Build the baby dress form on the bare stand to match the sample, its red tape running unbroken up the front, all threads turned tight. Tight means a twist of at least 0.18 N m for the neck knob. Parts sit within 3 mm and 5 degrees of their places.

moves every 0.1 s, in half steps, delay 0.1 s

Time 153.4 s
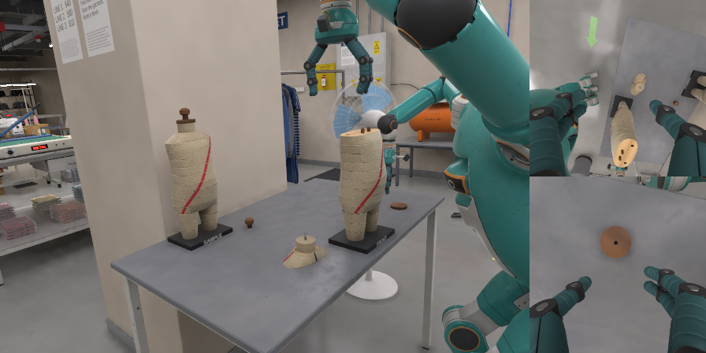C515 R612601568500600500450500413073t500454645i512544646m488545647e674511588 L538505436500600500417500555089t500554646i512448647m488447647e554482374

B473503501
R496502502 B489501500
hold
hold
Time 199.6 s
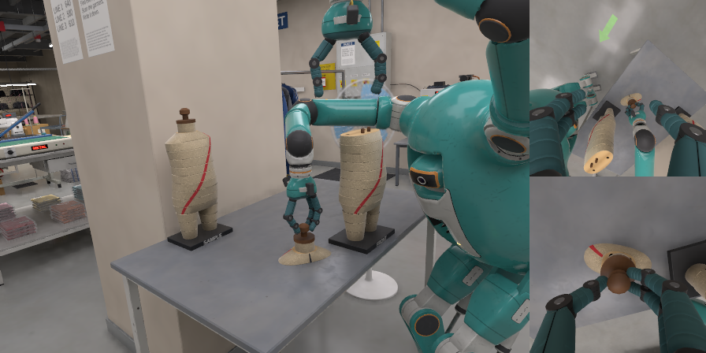C515 R519599479501600500585499552024t500479645i512520646m488520646e532525551 L536505422500600500401500516089t500554646i512448647m488447647e580482372

R500500500500524500500
R500504500500570500500
R499504502500604500500e500496500
R499506502500614500500
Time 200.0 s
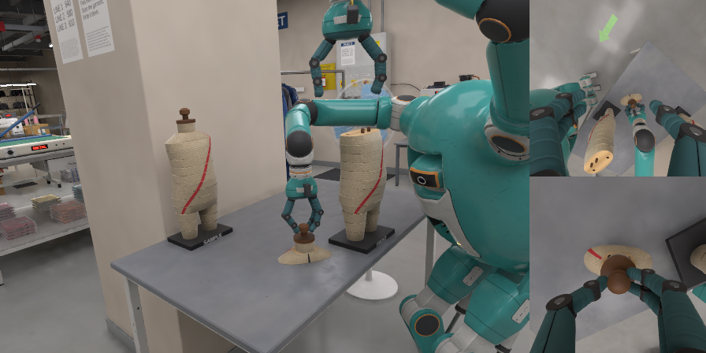C515 R519599479500600500598500522023t500479645i512520646m488520646e532525551 L537505422500600500401500516089t500554646i512448647m488447647e580482372

R501506503500616500500
R501506503500616500500e500496500
R501506503500616500500
R501506503500616500500
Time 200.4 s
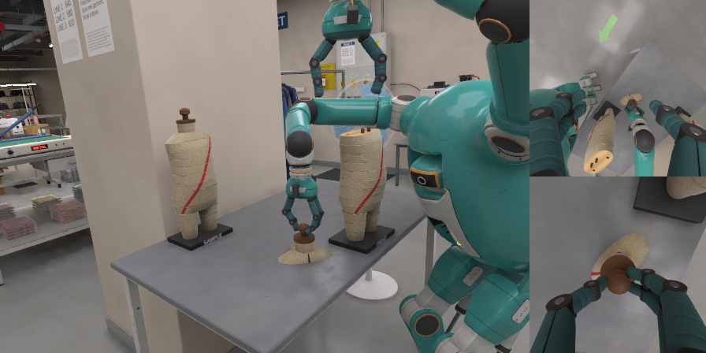C515 R519599479500600500581500441023t500479645i512520646m488520646e532524551 L537505422500600500401500516089t500554646i512448647m488447647e580482372

R501506503500616500500e501498503
R502506501500616500500
R502506501500616500500
R502506501500616500500e500498500
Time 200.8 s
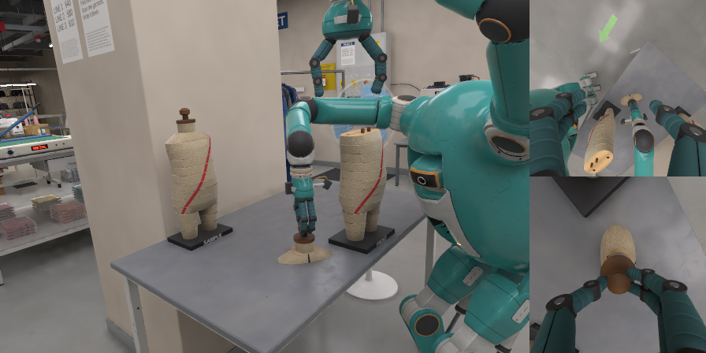C515 R519599480500600500508500400023t500479645i512520646m488519646e532523551 L537505422500600500401500516089t500554646i512448647m488447647e580482372

R502506501500616500500
R502506501500616500500e500492496
R502506501500616500500
R502506501498616499500
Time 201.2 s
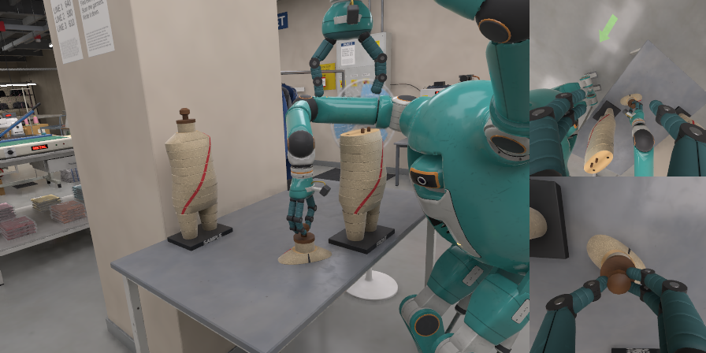C515 R520599479500600501431500428023t500479645i512520646m488520646e532522551 L537505422500600500401500516089t500554646i512448647m488447647e580482372

R502506501498616499500e500498500
R502506501500614500500
R500506500500614500500e500494496
R500506500500616500500
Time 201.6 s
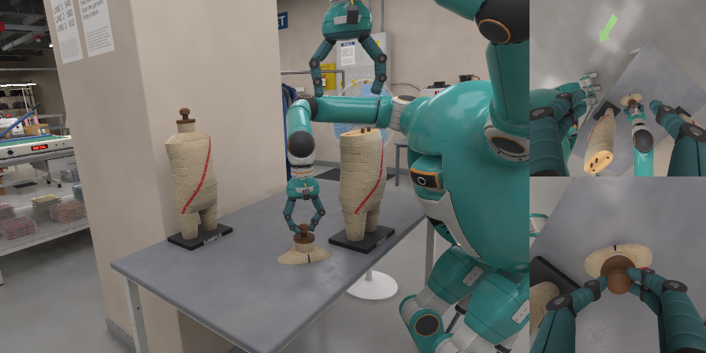C515 R520599479500600500400500504023t500479645i512520646m488520646e532521550 L537505422500600500401500516089t500554646i512448647m488447647e580482372

R500506500500616500500
R500506500500616500500e500494496
R500506500498616499500
R500506500498616499500
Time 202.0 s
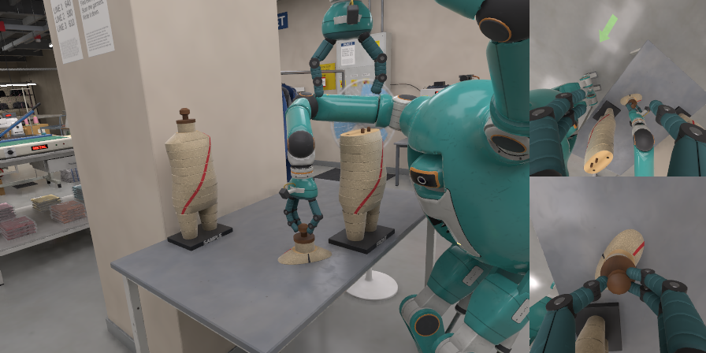C515 R520599479500600501438499578023t500479645i512520646m488520646e532520550 L537505422500600500401500516089t500554646i512448647m488447647e580482372

R500506500500590500500e500492496
R500506500501544498500
R502506501501512498500
R502506501500502500500
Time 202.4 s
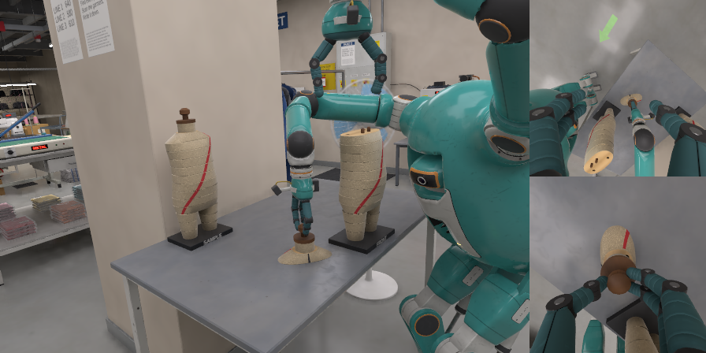C515 R519599479500600500484500599023t500479645i512520646m488520646e532519549 L537505422500600500401500516089t500554646i512448647m488447647e580482372

hold
hold
R502486501500496500500
R502462501500488500500
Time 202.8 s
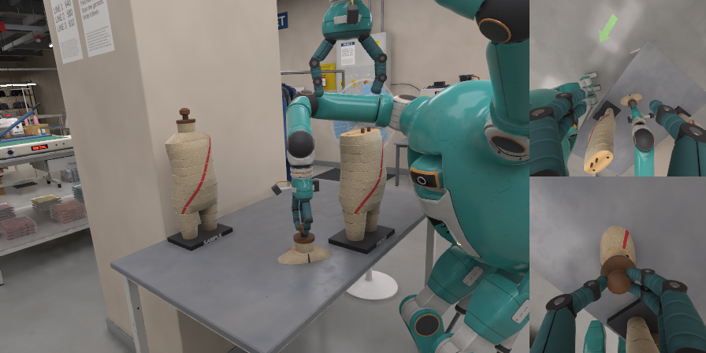C515 R519599479500600500485500599023t500479645i512520646m488520646e532518549 L537505422500600500401500516089t500554646i512448647m488447647e580482372

R504430497500460500500
R508410493502428501500
R511408492502406501500
R511418492500396500500e508470502
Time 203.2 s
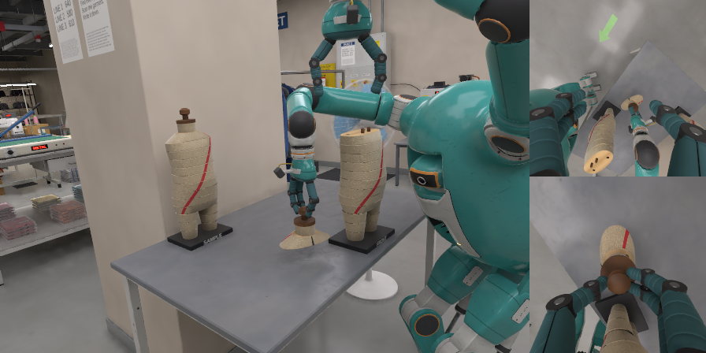C515 R520586478499600501458499591023t500479645i512520646m488520646e534513550 L536505422500600500401500516089t500554646i512448647m488447647e580482372

R511424492501392498500e507472499
R513426493501392498500e506476497
R514428492501392498500e506478494
R513432493500392500500e506480494
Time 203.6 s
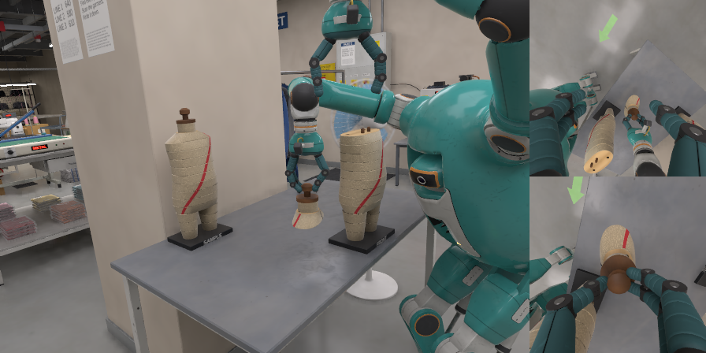C515 R523567477500600500403500525023t500479645i512520646m488520646e535507550 L536505422500600500401500516089t500554646i512448647m488447647e580482372

R512426491500390500500
R513430493501392498500
R511428492500392500500
R511430492500392500500
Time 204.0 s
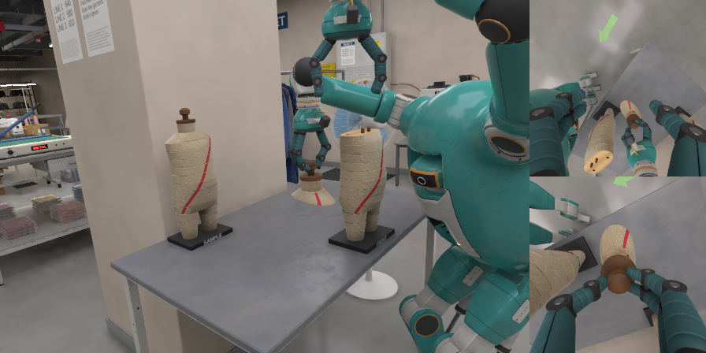C515 R526552475500600500414500448023t500479645i512520646m488520646e536503549 L536505422500600500401500516089t500554646i512448647m488447647e580482372

R514428492502390501500e505480482
R514428492502390501500e512464479
R514430492503392499500e521446482
R511430492501392498500e523446483
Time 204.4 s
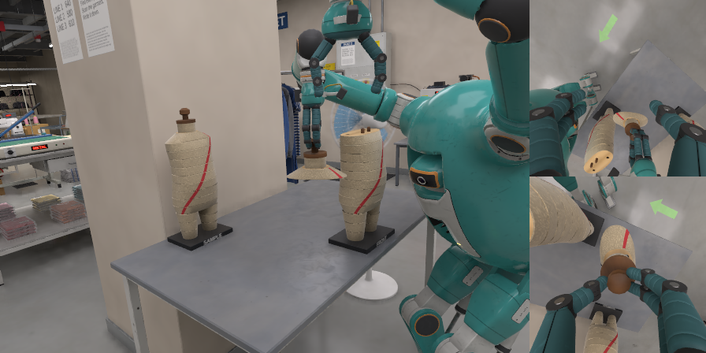C515 R528537473500600500478500402023t500479645i512520646m488520646e538498545 L536505422500600500401500516089t500554646i512448647m488447647e580482372

R511428492500392500500e525450484
R513430493500392500500e526452482
R513430493502392501500e523458479
R512428491500392500500e524460477
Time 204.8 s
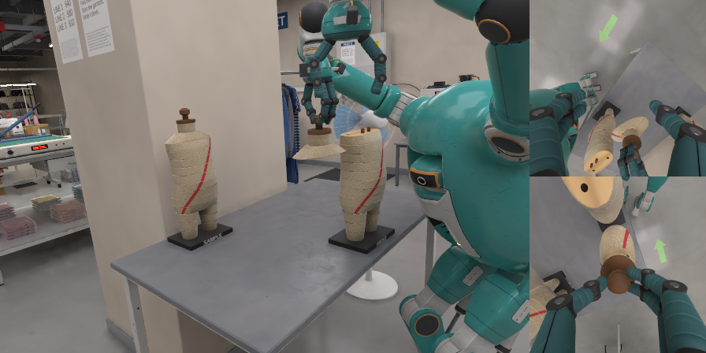C515 R531522472501600501555500416023t500479645i512520646m488520646e543487542 L536505422500600500401500516089t500554646i512448647m488447647e580482372

R512436491500402500500e518472476
R510444494500416500500e516476479
R506460497500438500500e517476486
R504474497502458501500e513484489
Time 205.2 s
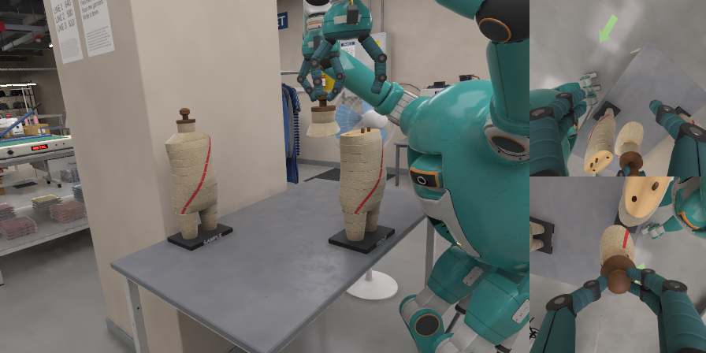C515 R533510470501600501593500463023t500479645i512520646m488520646e547481537 L536505422500600500401500516089t500554646i512448647m488447647e580482372

R503488499502480501500e506494494
R501496498500494500500
hold
R499500502
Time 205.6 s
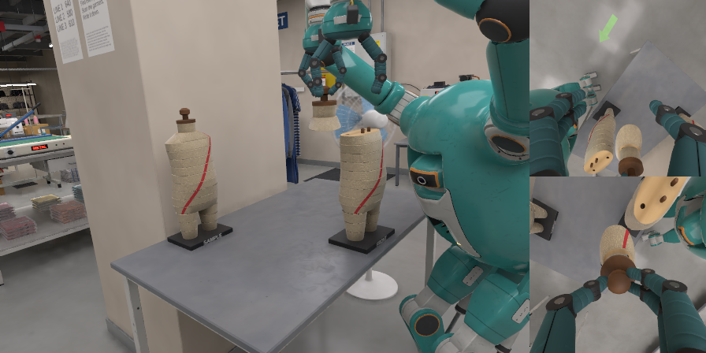C515 R534506470500600501598500482023t500479645i512520646m488520646e549478536 L536505422500600500401500516089t500554646i512448647m488447647e580482372

hold
hold
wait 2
B499501497
B497504488
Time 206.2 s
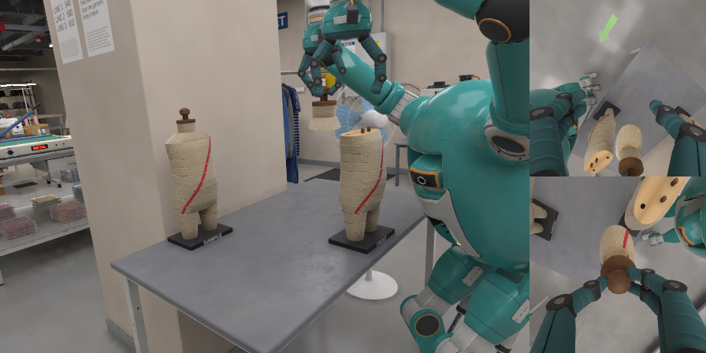C515 R534506470500600501598500481023t500479645i512520646m488520646e549479536 L536505422500600500401500516089t500554646i512448647m488447647e580482372

B493508475
B489512461
B486515450
B484518440
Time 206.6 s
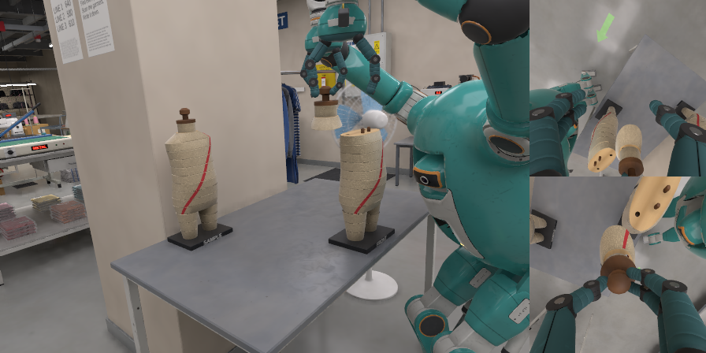C515 R537506476501600501596500473023t500479645i512520646m488520646e555479539 L535505427500600500403500525089t500554646i512448647m488447647e576482373

B482521432
B481523427
B481524425
R500498498 B480524424
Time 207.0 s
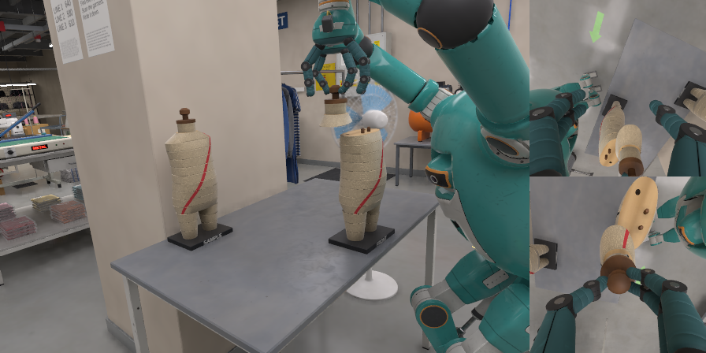C515 R546506488501600501589500454023t500479645i512520646m488520646e576479546 L535505441500600500410500544089t500554646i512448647m488447647e564482379

B481523426
B482521431
B484519438
B486517447
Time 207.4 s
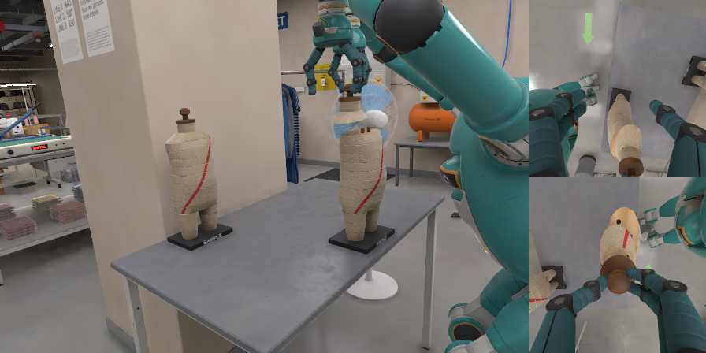C515 R557506497501600501578500438023t500479645i512520646m488520646e600479549 L536505453500600500420500560090t500554646i512448647m488447647e552482389

B489513457
B492509470
B495505483
Ri500488496
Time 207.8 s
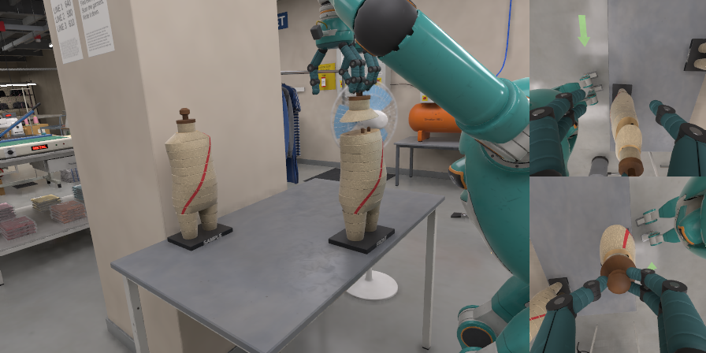C515 R565506503501600501569500428023t500479645i512520646m488520646e615479548 L539505462500600500429500571089t500554646i512448647m488447647e546482396

hold
hold
hold
hold
